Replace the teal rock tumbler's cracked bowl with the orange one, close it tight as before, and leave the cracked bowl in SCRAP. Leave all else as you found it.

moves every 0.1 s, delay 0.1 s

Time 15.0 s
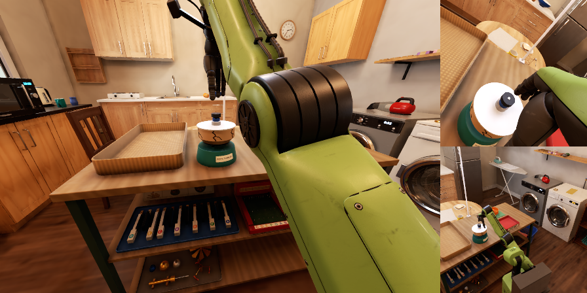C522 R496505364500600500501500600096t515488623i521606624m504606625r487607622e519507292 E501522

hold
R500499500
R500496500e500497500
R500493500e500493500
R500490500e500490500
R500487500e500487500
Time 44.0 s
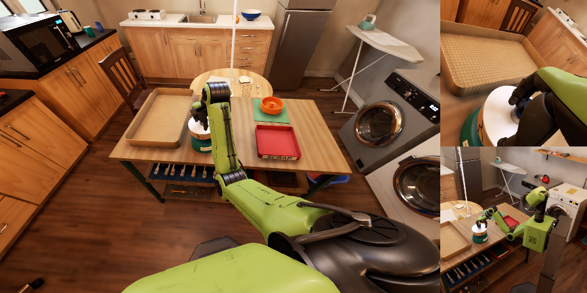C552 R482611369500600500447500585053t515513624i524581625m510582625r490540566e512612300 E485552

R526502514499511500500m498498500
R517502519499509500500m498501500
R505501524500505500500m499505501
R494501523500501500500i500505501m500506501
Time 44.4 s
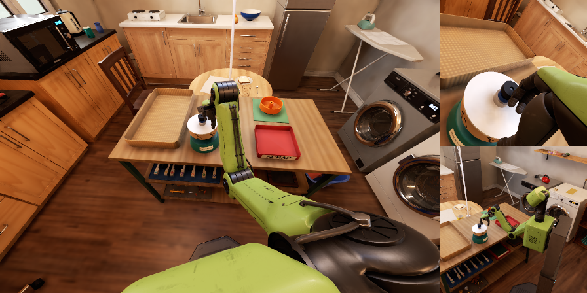C552 R490611373499600500458500591046t515513624i524576625m506574624r490540566e517612302 E485552

R484501517500497500500i501508501
R479501507500494500500i502509501
R478501496500493500500m500501500
R480500494500494500500
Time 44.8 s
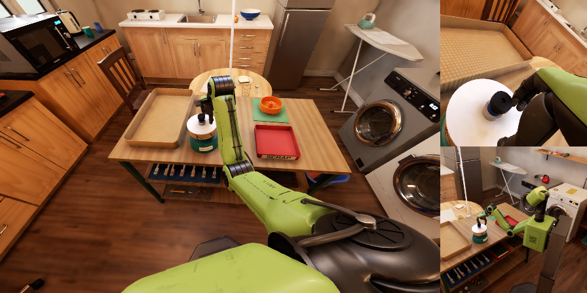C552 R486611380500600500457500590053t515513624i522583626m506579625r490540566e515608305 E485552

R486499501500496500500i502497500
R492499505i501496500
Ri500496500
R499500501i499497500
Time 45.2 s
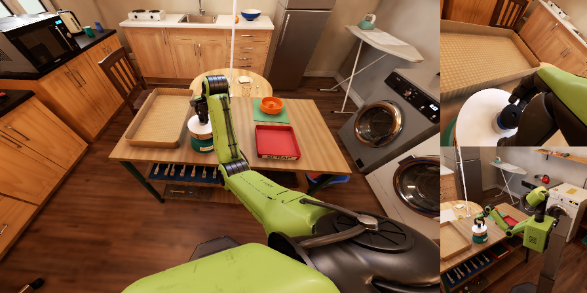C552 R481611381500600500452500588053t515513624i525583626m506580625r490540566e512606306 E485552

hold
hold
R503499495
R504498490
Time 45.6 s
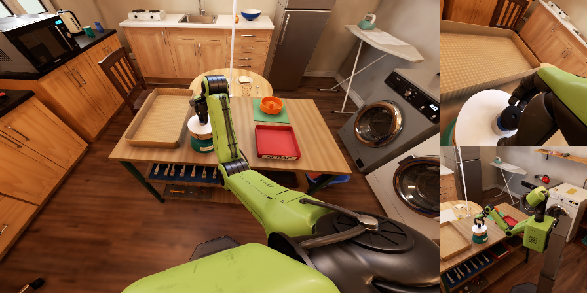C552 R481611381500600500452500588052t515513624i524581626m506580625r490540566e512606306 E485552

R497499488500497500500
R489500488500494500500
R489500484499494500500i500496499m501494499
R495500480499495500500i500499500m501492499
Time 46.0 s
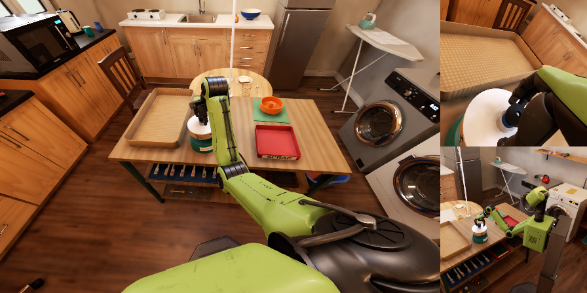C552 R480610377500600501449499586055t515513624i524581626m506586626r490540566e511608303 E485552

R505500480499498500500m501490499
R515500483500501500500m500489498
R522500492500505500500m498488498
R525500501499509500500m497490498
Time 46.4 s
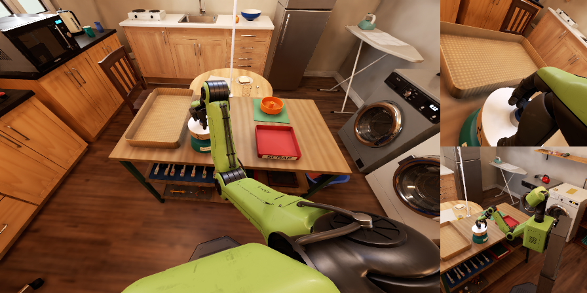C552 R481610370500600500446499584054t515513624i524580626m509584626r490540566e511611300 E485552

R527500510499511500500
R523502516499510500500m498501501
R511501521500507500500m499505502
R498500524m500506502
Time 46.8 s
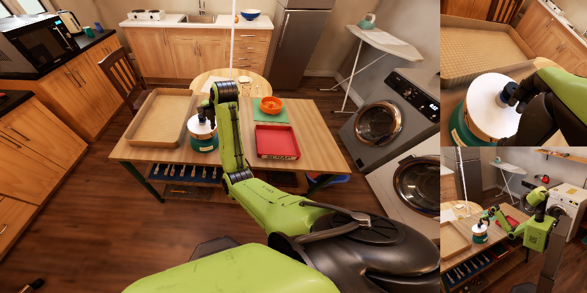C552 R490610372500600500457500591048t515513624i524578626m506574624r490540566e516612302 E485552

R487500522500499500500i501504500
R481501517500496500500m501502500
R478501505500494500500i501502500
R479500496500493500500
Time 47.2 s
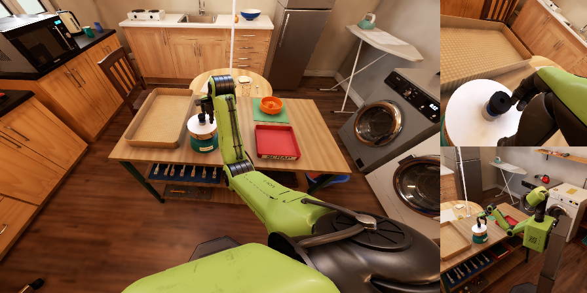C552 R486611381500600500457500590052t515513624i524582626m506580626r490540566e514607306 E485552

R485500499500495500500i500500499
R491500506i500499500
R497501506i500499500
Ri500499500
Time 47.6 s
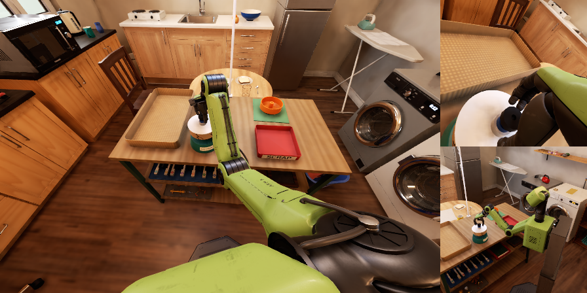C552 R480611382500600499452500588052t515513624i524582625m507580625r490540566e512605307 E485552

R500500500
hold
R500501500t500504500i500496500m500495500
R500508500t500505500i500495500
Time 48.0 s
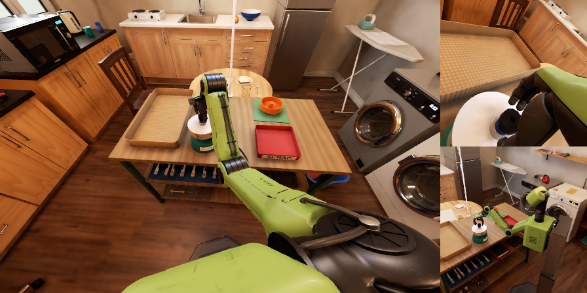C552 R480611382500600500452500588052t515513624i524580625m507580625r490540566e512605307 E485552

R500515500t500505500i500495500m500495500
R500518500t500504500i500495500m500495500
R500517501t500504500i500495500m500495500
R501511500t500504500i500495500m500495500
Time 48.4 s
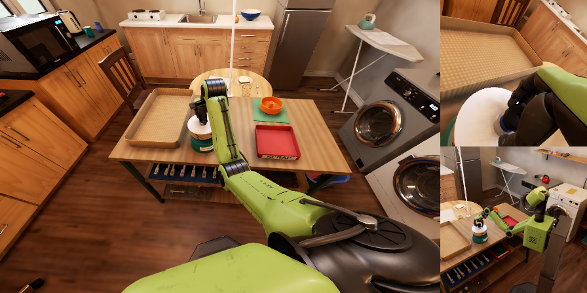C552 R480616382500600500452500588041t515519625i524575625m507574625r490540566e513607305 E485552

Rt500504500i500496500m500495500
R500500500t500504500i500496500m500495500
Rt500505500i500495500m500494500
R500500500500500500500t500501500i499500500m500499500
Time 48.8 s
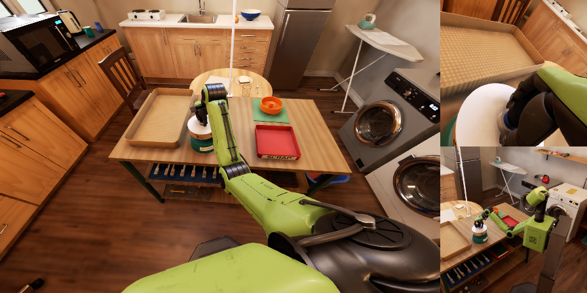C552 R480619382500600500452500588031t515523625i524569625m507568626r490540566e513609304 E485552

Rt500509498i499497499m500496498r500500499
R500500500t501518495i499493498m499492496r500500497
R500498500t502524493i499489497m499489495
R500495500r500500497
R500493500i499488497m500488496r500500497
R500493500
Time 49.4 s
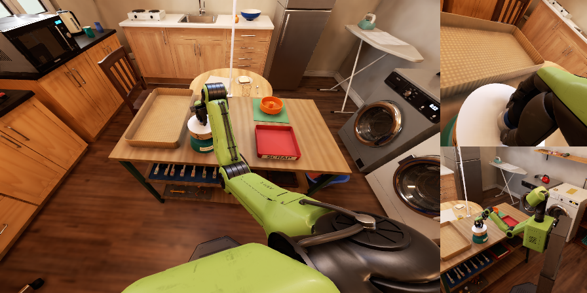C552 R480618382500600500452500588028t516525624i524568625m506567625r490540563e513608304 E485552

Rr500500497
hold
Rt501523493i498489497r500501497
hold
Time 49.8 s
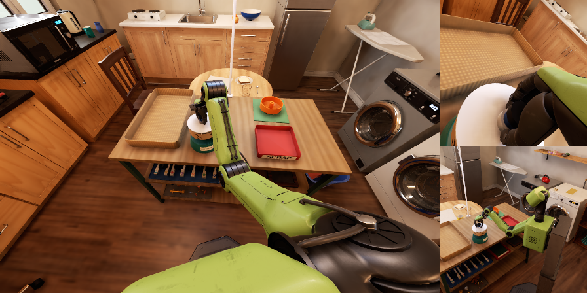C552 R480616382500600500452500588027t515525624i525568625m506567625r490540559e513608305 E485552

R500498500
R500492500t502523493r500501499
R500485500
R500481499
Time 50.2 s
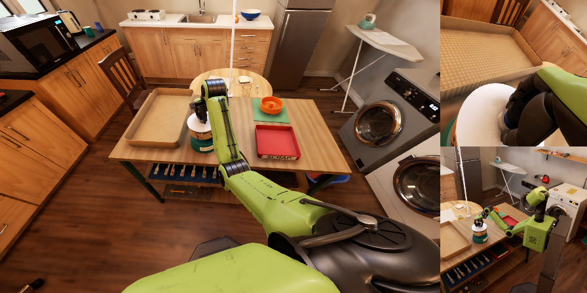C552 R480614383500600500452500588027t515525624i524568625m506567625r490542557e513607305 E485552

R500480500r500501499
R502479502500501500500
R507480505500503500500
R518487512500507500500
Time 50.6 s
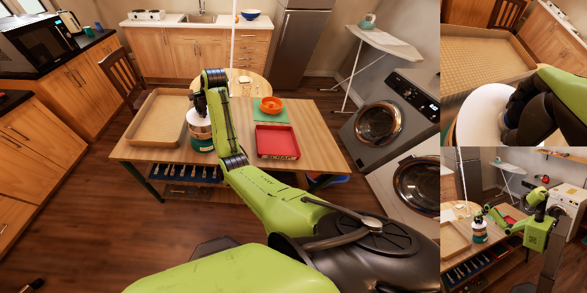C552 R481606383500600500453500588027t515525624i524568625m506567625r490543556e512603309 E485552

R529495520500512500500
R535501524500514500500
R536502525500514500500
R536504524500513500500
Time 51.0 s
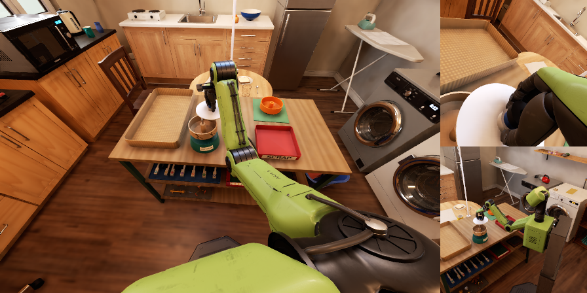C552 R493604392500600500469500595027t515525624i524568625m506567625r490543556e518600314 E485552

R535507524501512500500
R535510524501512500500
R535511524500511500500
R534514522500510500500
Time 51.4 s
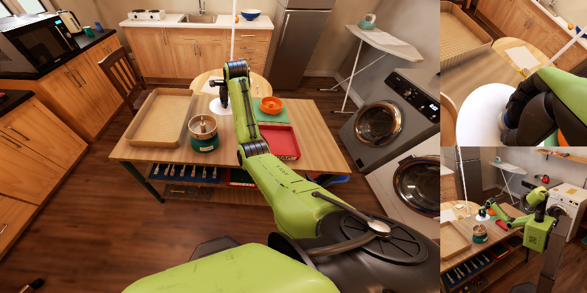C552 R508608402500600500487500599027t515525624i524568625m506567625r490543556e528597318 E485552

R532518521500510500500
R526526517501508500500
R519533512501505500500
R510540505
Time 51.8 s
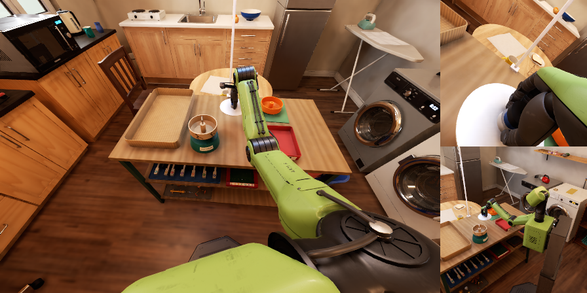C552 R520617411500600500500500600027t515525624i524568625m506567625r490543556e535595320 E485552

R504542502
R501543500
R500542499
R500540499500499500500
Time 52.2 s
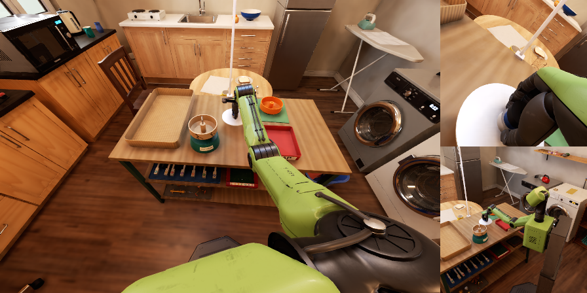C552 R522636412500600500501500600027t515525624i524568625m506567625r490543556e537600317 E485552

R500536500
R499527500501499500500
R499520499
R500514499t503523493
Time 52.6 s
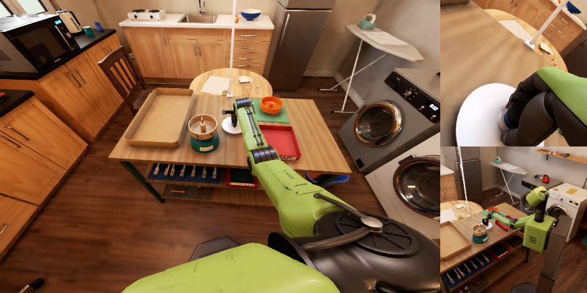C552 R522650411500600500500500600027t515525624i524568625m506567625r490543556e536603315 E485552

R500509500
R500504500
hold
hold
Rt501512497i499494498m500494498
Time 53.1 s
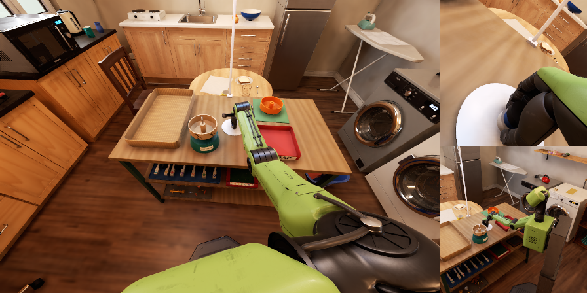C552 R522653412500600500500500600028t516524624i524568625m506567625r490543556e536603315 E485552

R500499500t499500500i500499500m500499500
Rt500499500i500501500m500501500
R500498500t500498500i500503500m500503500
R500495500t500497500i500504500m500504500
R500490500t500493500i500508500m500509500r500499502
R499482500t500490500i500510500m500511500r500499505
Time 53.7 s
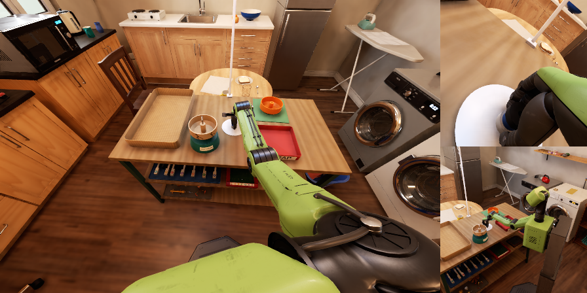C552 R522652412500600500500500600035t515521624i524572625m506571626r490543556e536603315 E485552

R499475500r500499506
R500464500500501500500t500496500i499504500r500499506
R500455500r500499505
R500449500r500499504
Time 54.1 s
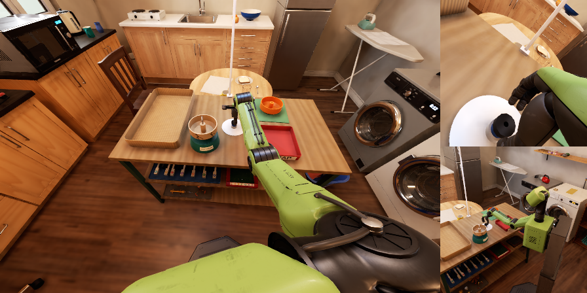C552 R522639412500600501501499600053t515512625i524581625m506581626r490541563e537603315 E485552

R499448499
R495448496499499500500
R489451492499497500500
R478459485500494500500
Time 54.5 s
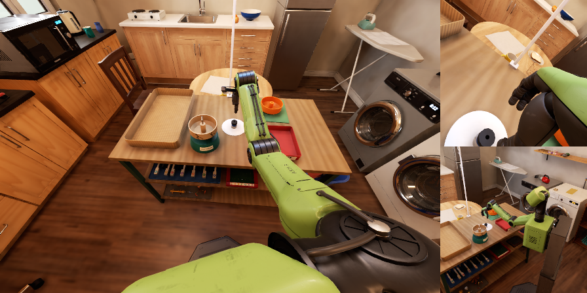C552 R521617410500600500500500600054t515512625i524581625m506581626r490540566e536597319 E485552

R468470478500491500500
R461482474499488500500
R457492471499486500500
R455496470500485500500
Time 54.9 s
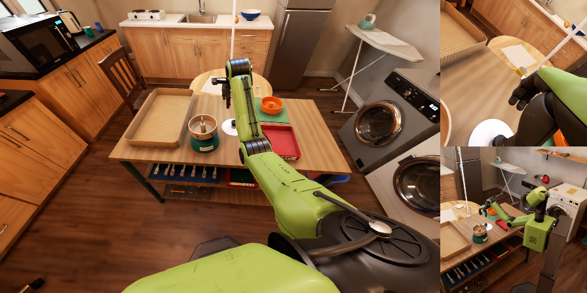C552 R507605401500600500485500599054t515512625i524581625m506581626r490540566e529596319 E485552

R456498470500484500500
R457497471500484500500
R459498472499484500500
R467498478499487500500
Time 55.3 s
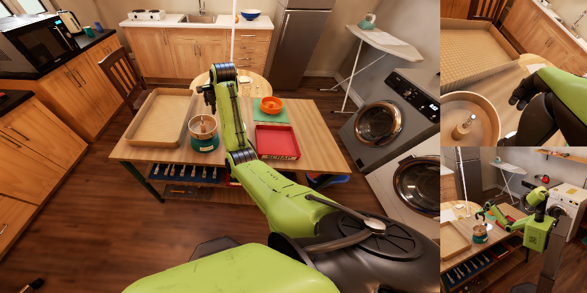C552 R489604388500600501462499593054t515512625i524581625m506581626r490540566e518601313 E485552

R476499484499491500500
R488500492
R496500497500499500500
hold
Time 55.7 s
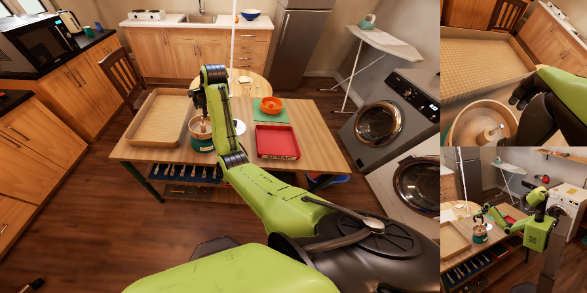C552 R480604383500600500452500588054t515512625i524581625m506581626r490540566e511601310 E485552

R499500500500500500500
R499501500t500504500i500496500m500495500
R499507500t500505500i500495500
R500516500t500505500i500495500m500494500
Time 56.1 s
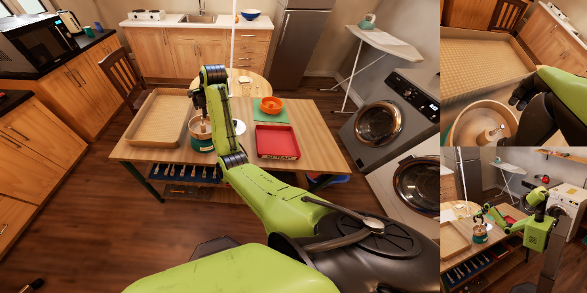C552 R480605382500600500452500588047t515515625i524578625m506577626r490540566e511602309 E485552

R500526500t500504500i500495500m500494500
R500532500t500504500i500495500m500494500
R500533500t500504500i500495500m500494500
R500529500t500504500i500495500m500494500
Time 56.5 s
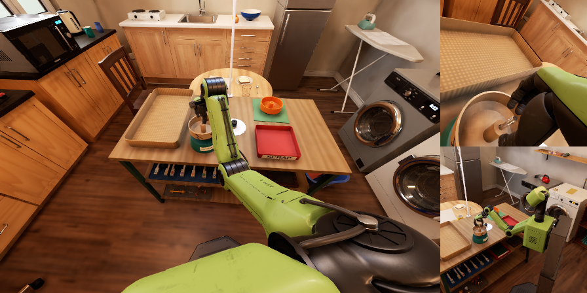C552 R480616382500600500452500588037t515519625i524572625m506571626r490540566e512606306 E485552

R500522500t500505500i500495500m500494500
R500514500t500505500i500495500m500494500
R500507500t499505500i500495500m500494500
Rt499505500i500495500m500494500
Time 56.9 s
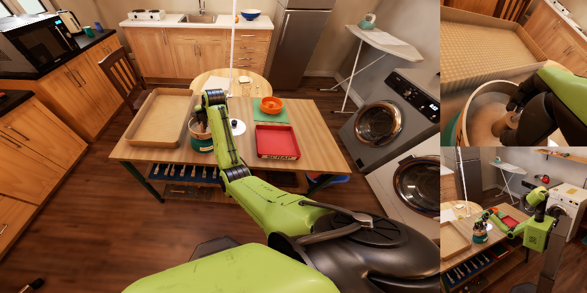C552 R480624382500600500452500588025t516525625i524566625m506564626r490540566e513611302 E485552

Rt500505500i500495500m500499500
Rt500501500i500495500m500500499
Rt500505498i500499499m500496498
Rt501513496i499495498m500491497r500500498
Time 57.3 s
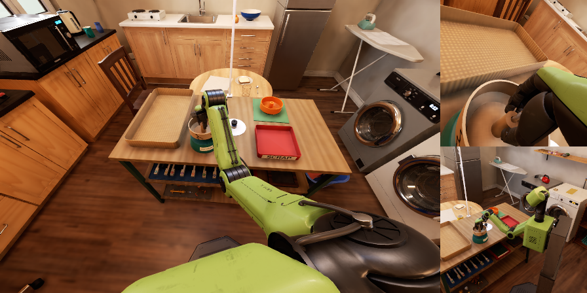C552 R480624382500600500452500588020t515527625i524562626m506563626r490540566e514611302 E485552

Rt502518494i499493497m500489496r500500497
Rt502517495
R499498500r500500497
R499489500t501516496r500500497
